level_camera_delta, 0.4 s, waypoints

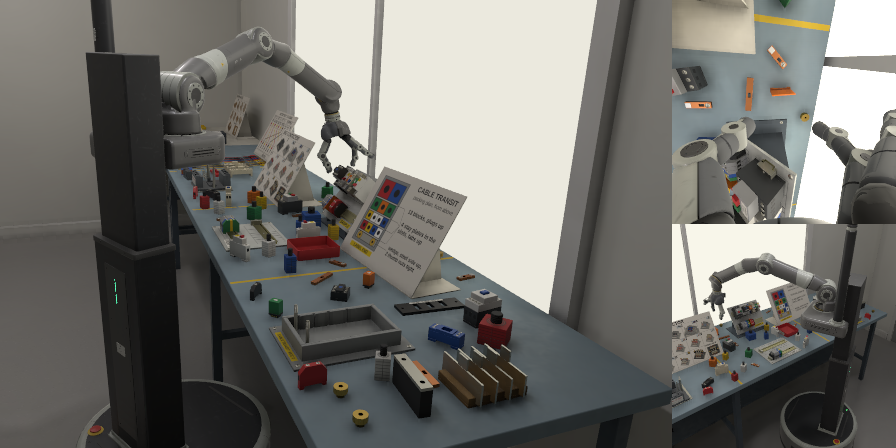R 33 417 2202, 21 98 6, 90 -21 37, 78, tips 0 -52 176, 30 125 157, 0 50 178, -30 122 159. Base. Camera 608, 1 29 96, 100 -3 0

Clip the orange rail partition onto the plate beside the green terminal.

R519585520501500500501t500500500i500499501m500500500r500504496 B500500500
